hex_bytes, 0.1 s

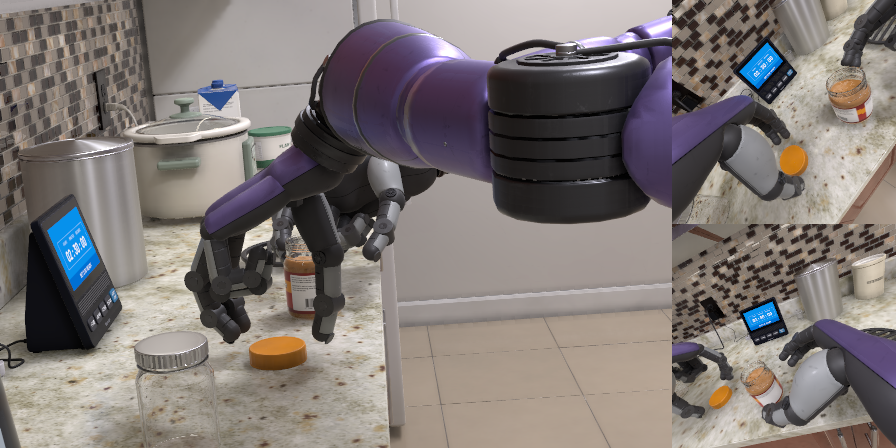R -41 395 1594, -31 54 -78, -93 -1 36, 108, tips 26 15 218, 41 149 219, 11 149 219, -17 71 115, -38 68 104. L -108 425 1342, 0 100 0, 93 0 -36, 93, tips 26 -22 218, 42 -142 219, 11 -141 220, -17 -71 116, -37 -69 104. Camera 476, -2 22 97, 100 8 0

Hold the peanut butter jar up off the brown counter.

7FF8028538008008005B180080080080080080080080080080080080080080080080A7FE8188008008007CF8007E68008007F38008008007F38018007F37FB8007F2
